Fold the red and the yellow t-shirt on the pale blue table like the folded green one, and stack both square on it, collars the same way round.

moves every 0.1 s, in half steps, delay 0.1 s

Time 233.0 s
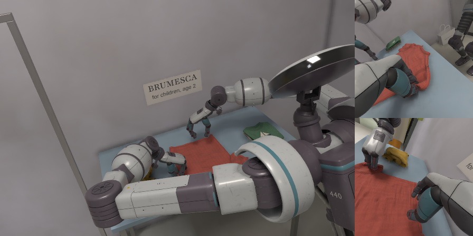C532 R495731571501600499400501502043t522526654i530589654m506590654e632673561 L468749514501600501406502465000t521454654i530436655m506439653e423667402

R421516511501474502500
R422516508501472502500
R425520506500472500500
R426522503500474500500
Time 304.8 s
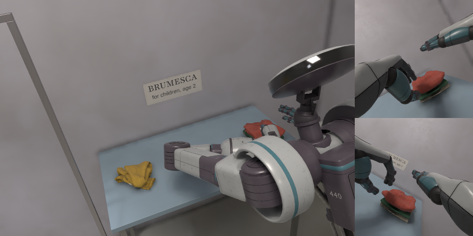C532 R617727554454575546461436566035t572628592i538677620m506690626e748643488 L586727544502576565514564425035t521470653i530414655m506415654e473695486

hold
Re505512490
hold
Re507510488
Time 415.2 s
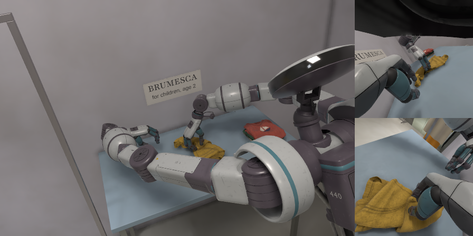C532 R494747567522597511413524457024t521536653i530580655m506580655e613670559 L434732566546587517419549470026t522466653i530418654m506419654e446682463

Rt500503500i500498500m500498500
R503500501t500507500i500495500m500495500
Rm500494500
R504500502t500506500i500495500m500494500
Rt500505500i500495500m500494500
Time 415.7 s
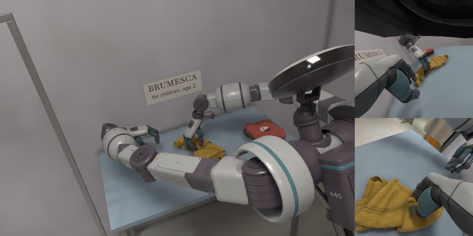C532 R494747567522597511413524457012t522542654i530575655m506574655e613670559 L434732566546587517419549470026t522466653i530418654m506419654e446682463

R504500502t500505500i500495500m500494500
Rt500505500i500494500m500494500
Rt500505500i500494500m500494500
R503500501t500505500i500494500m500494500
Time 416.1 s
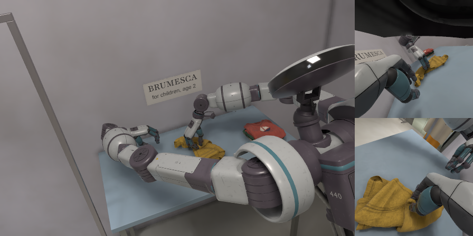C532 R495747568522597511413524457000t522548654i530569655m506567655e614670559 L434732566546587517419549470026t522466653i530418654m506419654e446682463

R504500502t500506499i500493499m500494499
Rt500507499i500492499m500495499
R503498501t501515495i500490496m501495497
Rt502527489i499482492m501491495
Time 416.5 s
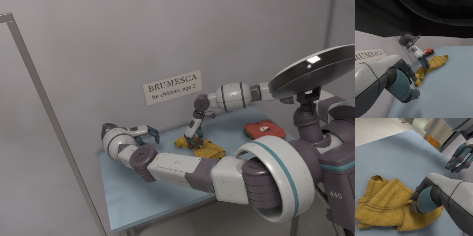C532 R495747568522597511413524457000t522548655i530566656m506563655e614670559 L434732566546587517419549470026t522466653i530418654m506419654e446682463

Rt504537483i498475488m501488493
Ri498475489
hold
Rm502490495
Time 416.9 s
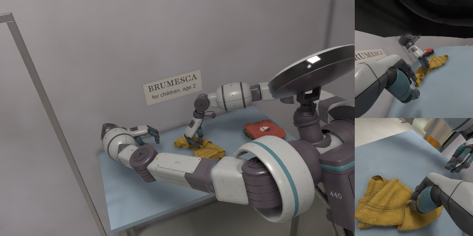C532 R495747568522597511413524457000t522551654i531566656m505561654e615670559 L434732566546587517419549470026t522466653i530418654m506419654e446682463

hold
hold
hold
hold
R501494502
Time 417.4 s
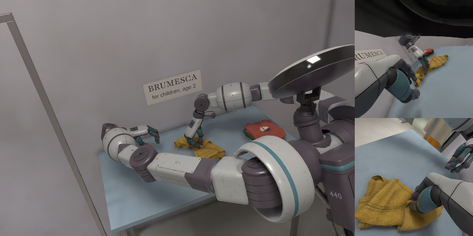C532 R495747568522597511413524457000t522550654i531566656m506561654e615670559 L434732566546587517419549470026t522466653i530418654m506419654e446682463

R502486503
R503472505
R504462507
R505454508e508472505
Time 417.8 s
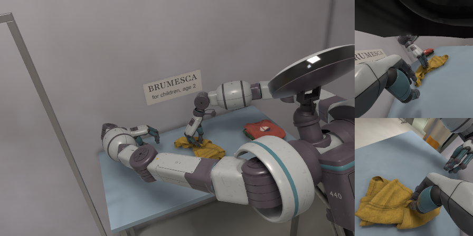C532 R496742569522597511413524457000t522550654i531566656m506561654e616668560 L434732566546587517419549470026t522466653i530418654m506419654e446682463

R505456508e508472505
R504466507e507478503
R502478503
hold
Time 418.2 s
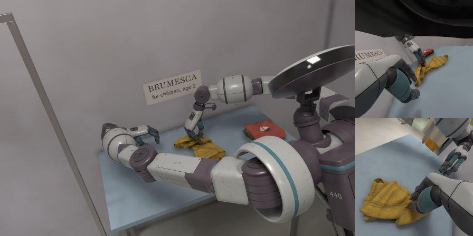C532 R497734570522597511413524457000t522550654i531566656m506561654e617663561 L434731566546587517419549470026t522466653i530418654m506419654e446682463

hold
hold
hold
R504492502500498500500
R506484506500496500500
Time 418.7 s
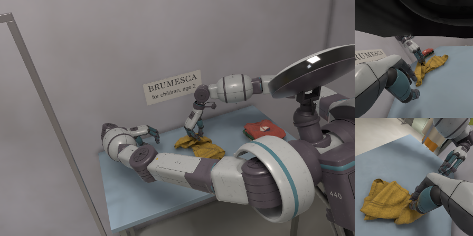C532 R497734570522597511413525457000t522550654i531566656m506561654e617663561 L434732566546587517419549470026t522466653i530418654m506419654e446682463

R509470511500492500500
R513464513500488500500
R517454520500486500500
R520452523500484500500
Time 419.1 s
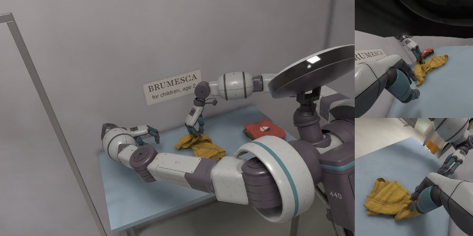C532 R499728572521597512416524451000t522550654i531566656m506561654e618661561 L434732566546587517419549470026t522466653i530418654m506419654e446682463

R523454528500484500500e507476503
R525458527500482500500e507476503
R527460530501482497500
R528462532501480497500
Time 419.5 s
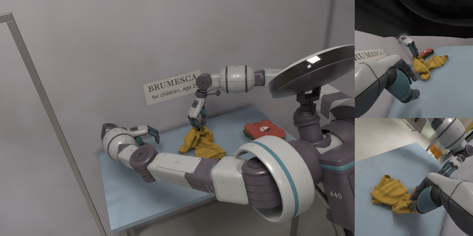C532 R504719578519597515422524442000t522550654i531566656m506561654e620657561 L434732566546587517419549470026t522466653i530418654m506419654e446682463

R529462538501480497500
R531466540502478496500
R532472541502478496500
R531480544502478496500e499484498
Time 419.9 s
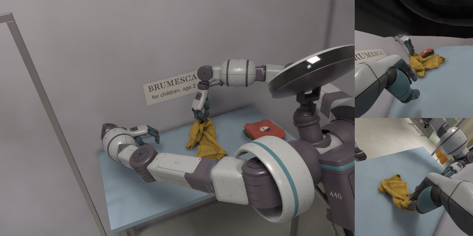C532 R510712586518597519432526431000t522550654i531566656m506561654e620654562 L434732566546587517419549470026t522466653i530418654m506419654e446682463

R532488546502478496500e494486499
R528494546505476497500e492490498
R524498544505476497500e489494498
R521502539505478497500
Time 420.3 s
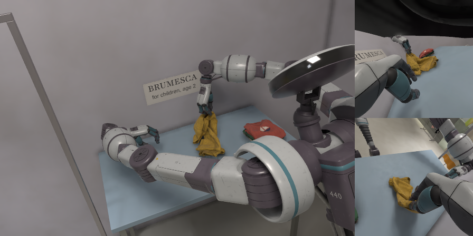C532 R516709596516596524445529422000t522550654i531566656m506561654e619652561 L434731566546587517419549470026t522466653i530418654m506419654e446682463

R513500532502484496500
R509500521502490496500
R504500509502494499500
R502500503
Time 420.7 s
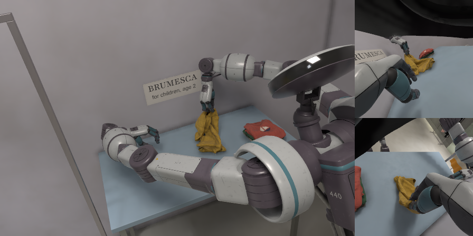C532 R518709601515595527454531417000t522550654i531566656m506562654e617652561 L434732566546587517419549469026t522466653i530418654m506419654e446682463

hold
hold
hold
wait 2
R500492496 L501498497t500502500i500498500m500497500
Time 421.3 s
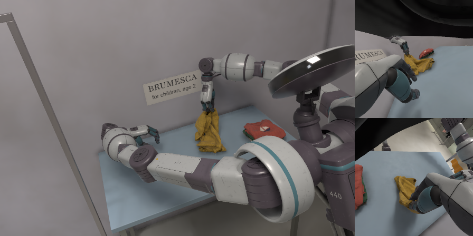C532 R518709602515595527454531417000t522550654i531566656m506562654e617652561 L434732566546587517419549470026t522466653i530418654m506419654e446682463

R499484491 L503494493502498499500t500506500i500494500m500494500
R499472484498500501500 L506488487502494499500t500509500i500491500m500491500
R498464478 L507484481502492499500
R496454472498500501500 L509480477501492497500e464502433
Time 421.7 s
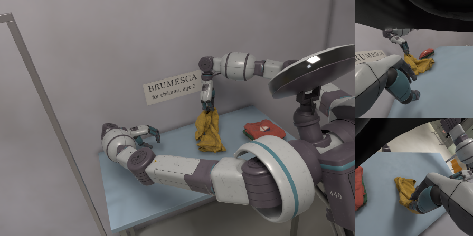C532 R518706600514595527454530416000t522550654i531566656m506562654e618650561 L435730565546587518419550468040t521472653i530412654m506412654e441684455

R495448467498500501500 L513478475502492496500m500498500e465500432
R497446466496500500500 L513478475502490496500
R495448467496500500500e506474498 L515480476502490496500
R494450466497500502500e507474500 L514480477501492494500
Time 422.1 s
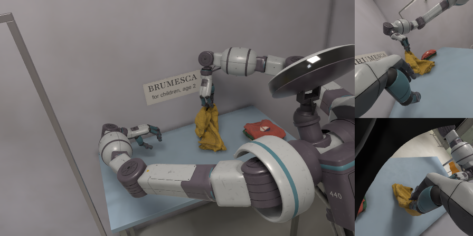C532 R517695593514596525454529416000t522550654i531566656m506562654e620645561 L437726560546586522422551463045t521475653i530409654m506409655e435684441

R493448467497500502500e504476500 L514480477503494493500
R494448466e502478499 L515482479504494495500
R494450466e503480498 L517480479504494495500
R493450464498500501500e503476498 L520478480504494495500
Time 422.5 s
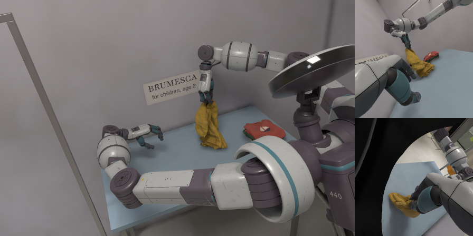C532 R516685586513596524454527416000t522550654i531566656m506562654e621640561 L440722556548584526426554461045t521475653i530409654m505409655e431684431

R494452466496500500500e501480497 L522484479501494494500
R492452469e500478496 L520484483501494494500
R492460472497500502500e496482498 L519486485502494496500
R493472478 L514490489502496496500
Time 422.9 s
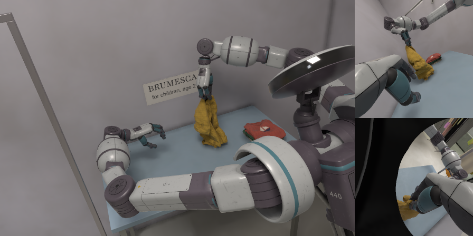C532 R515675579512597522454525415000t522550654i531566656m506562654e621636561 L445718552549582529429557458045t521475653i530409654m505409655e429684422

R497482485 L509494492
R500492493
L501500502502500499500
hold
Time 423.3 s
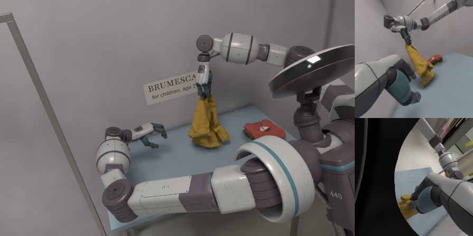C532 R514672576512597521453524415000t522550654i531566656m506561654e621635560 L446717550550581530430558458045t521475653i530409654m505409655e428684420

hold
hold
hold
hold
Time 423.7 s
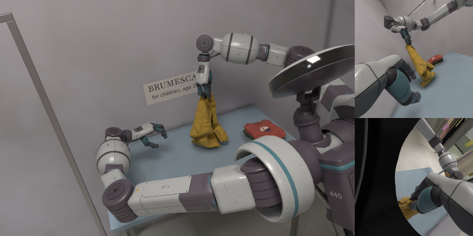C532 R514672576512597521453524415000t522550654i531566656m506561654e621635560 L446717551550581531431558458045t521475653i530409654m505409655e428684420

hold
hold
hold
hold
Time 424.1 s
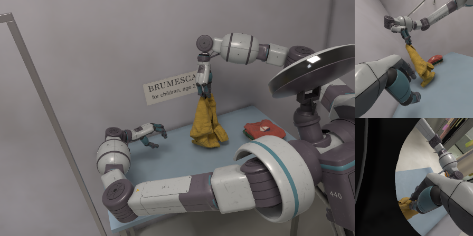C532 R514672576512597521453524415000t522550654i531566656m506561654e621635560 L446717551550581530431558458045t521475653i530409654m505409655e428684420

hold
hold
hold
hold
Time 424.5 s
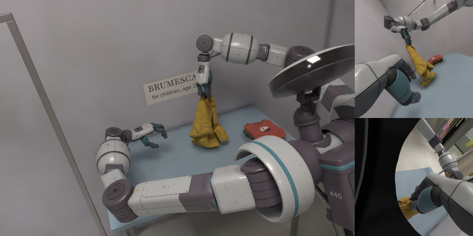C532 R514672576512597521453524415000t522550654i531566656m506561654e621635560 L446717551550581530431558458045t521475653i530409654m505409655e428684420

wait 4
R500498500
R500490500500504500500 L500496496497498499500
R500480500500506500500 L500494493497496499500
R500464500498512501500 L498488489494494499500
R500452500497516502500 L497486485492494498500
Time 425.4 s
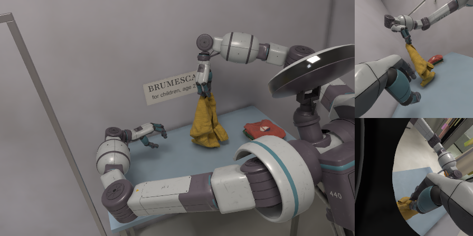C532 R514670576512597521451524416000t522550654i531566656m506561654e621634560 L446716550550581530431558456045t521475653i530409654m505409655e428684418

R500444500497520502500e505472497 L495482482491492497500
R500448500497522502500 L497482481490490495500
R498458501498524504500 L498482482490490495500
R499474503498526504500 L500488486488492496500
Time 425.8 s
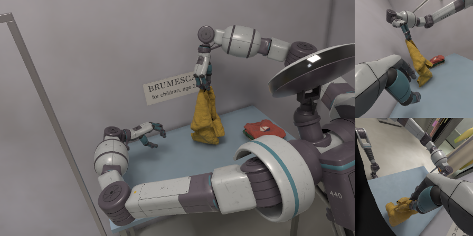C532 R514659576514598517439521424000t522550654i531566656m506561654e623629560 L446712546550582527436556448045t521475653i530409654m505409655e426681413

R499482503498528504500 L503488491487494494500
R499488503499530506500e529488500 L503488493488494493500
R498490501497530507500 L502490492488494493500
R499490498498530508500 L502490492490494495500
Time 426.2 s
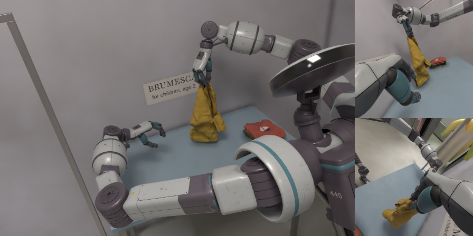C532 R514656577514598513424519438000t522550654i531566656m506561654e628627560 L446710544552582523441554440045t521475653i530409654m505409655e425679411

R496490498498530508500 L503490493490494495500e496486493
R497492499499530506500 L503492493490494495500e496486493
R496494500499530506500 L501492494488494493500e497488492
R494494499498530508500 L501492494488494493500
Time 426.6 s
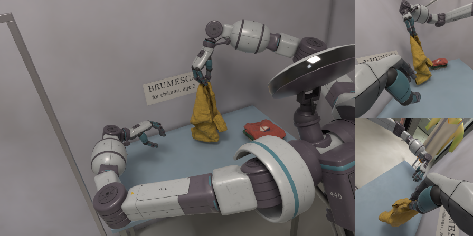C532 R513654576512599509412515455000t522550654i531566656m506561654e633626560 L447708542554582518445551434045t521475653i530409654m505409655e425677409

R494494499498530508500 L501494494488494493500
R497494499497530507500 L501492494490494495500
R496494498499528506500e524486496 L501492494490494495500
R496496498499528506500 L501492494488494493500
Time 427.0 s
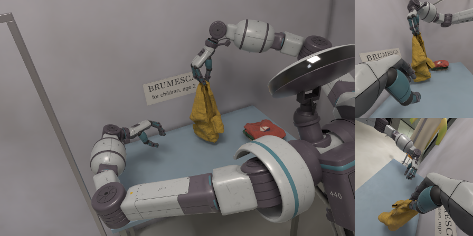C532 R512653576509599505404510475000t522551654i531566656m506561654e638625560 L447707541557581514451548427045t521475653i530409654m505409655e424675408

R494496499500530507500 L502494496488494493500
R494496499498530508500 L502494496488494493500
R494498499498530508500 L502496496490494495500
R497498499497530507500 L501496494490494495500
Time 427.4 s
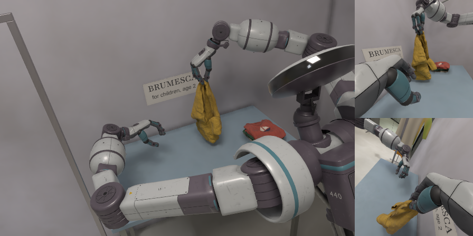C532 R511652575505600502400505495000t522551654i531566656m506561654e643623559 L448705540561579510456544422045t521475653i530409654m505409655e424674407

R496498498499530506500e522480493 L501496494490494495500
R496496498499530506500 L501496494487494494500
R495498496500530507500 L501496494488494493500
R497500499500530507500 L500496496488494493500
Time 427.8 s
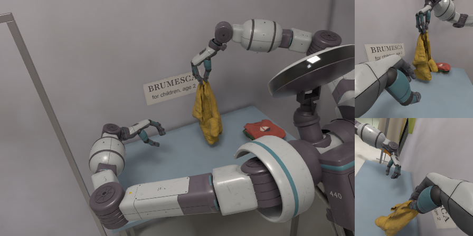C532 R510652575502600500401502516000t523551654i531566656m506561654e647620558 L448704539563577506461539416045t521475653i530409654m505409655e424673406

R497500499502530506500 L502498496490496492500
R499500498503530505500 L502496496489496490500
R498500497505530504500 L502498496489496490500
R498500497505530504500e503472491 L502498496489496490500
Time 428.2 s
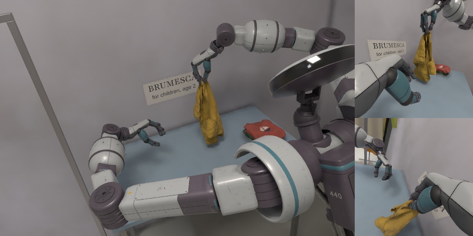C532 R509652575498600502407497537000t523551654i531566656m506561654e649617557 L449704538568573502466534412045t521475653i530409654m505409655e424673405

R497502495504530502500 L502498496491496489500
R496502498505530504500 L502498496491494489500e498494497
R496504498505530504500 L502498496489494490500
R497504499505530504500 L502498496489496490500
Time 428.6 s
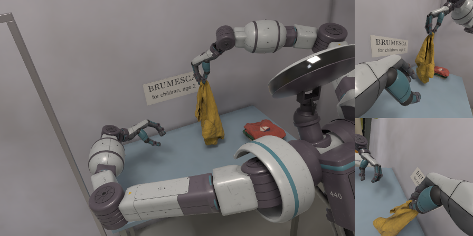C532 R509653574496600505417494556000t523551654i531566656m506561654e648612555 L449703537573569500471530409045t521475653i530409654m505409655e423672405

R498504497503530505500e490476492 L503500498491496489500
R498506497502530503500 L503500498491496489500
R498506497504530502500 L502500496489496490500
R497504499504530502500 L502498496489496490500
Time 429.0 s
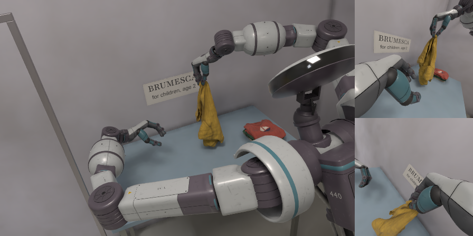C532 R508654574494600508431490572000t523551654i531566656m506561654e646608554 L450703536578563497476525406045t521475653i530409654m505409655e424672405

R496506498505530504500 L503498498489494490500e501510494
R498508497505530504500 L505500497491494489500
R498508497505530504500e474480493 L505500497491496489500e502518496
R499506498504530502500 L503500498491496489500
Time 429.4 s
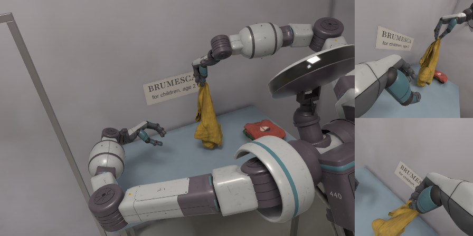C532 R508655574494599513449486585000t523551654i531566656m506560654e641605553 L451702535582557495481520404045t521475653i530409654m505409655e424675404

R498508497504528502500 L503500498489496490500e503516498
R497508499504524502500 L503502498490496492500
R497506499503518501500 L504502500494498494500
R500504500500512500500 L502500499497498495500
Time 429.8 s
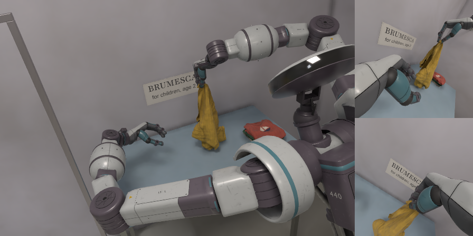C532 R507656574494599516465483592000t523551654i531566656m506560654e636603552 L452702535586551494484514402045t521475653i530409654m505409655e424677403

R502502499500506500500 L502500499
hold
R500500500
hold
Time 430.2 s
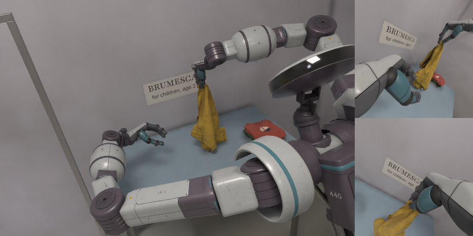C532 R508657574495598516469483594000t523551654i531566656m506560654e635603552 L452702535587550494485514402045t521475653i530409654m505409655e424677403

hold
hold
hold
hold
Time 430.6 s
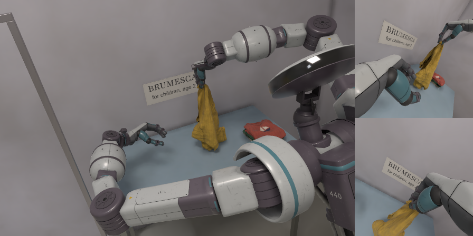C532 R507657574495598516469483593000t523551654i531566656m506560654e635603552 L452702535587550494485514402045t521475653i530409654m505409655e424677403

hold
hold
hold
hold
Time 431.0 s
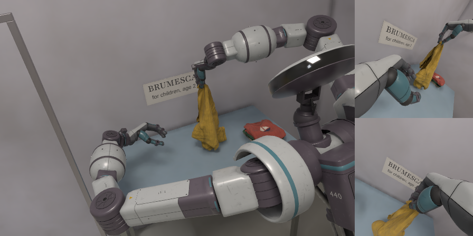C532 R507657574495598516469483593000t523551654i531566656m506560654e635603552 L452702535587550494485514402045t521475653i530409654m505409655e424677403

hold
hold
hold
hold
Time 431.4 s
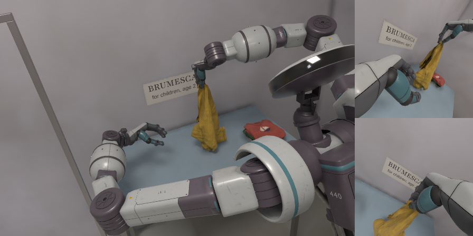C532 R507657574495598516469483593000t523551654i531566656m506560654e635603552 L452702535587550494485514402045t521475653i530409654m505409655e424677403

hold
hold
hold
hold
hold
